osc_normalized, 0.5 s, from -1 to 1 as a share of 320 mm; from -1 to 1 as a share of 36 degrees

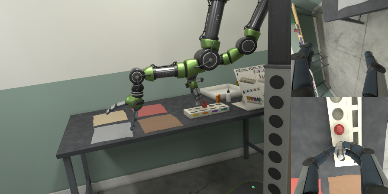R 446 55 905, -9 -24 -97, -93 35 0, 18, tips 0 -19 145, 12 15 146, -12 18 146. L 337 696 971, 34 62 -70, -33 -62 -71, 126, tips 0 75 145, 12 -74 147, -12 -74 147. Base. Camera -613 1109 1331, 83 -50 -25, -54 -83 -12

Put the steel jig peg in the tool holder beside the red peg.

[-0.001, 0.001, -0.017, 0.014, 0.002, 0.000, 0.94, 0.000, 0.000, 0.000, 0.000, 0.000, 0.000, 0.000, 0.000, 0.000, 0.000, 0.000, 0.000, 0.000, 0.000, 0.000, -1.00, 0.000, 0.000, 0.000, 0.000, 0.000, 0.000, 0.000, 0.000, 0.000, 0.000, 0.000, 0.000]
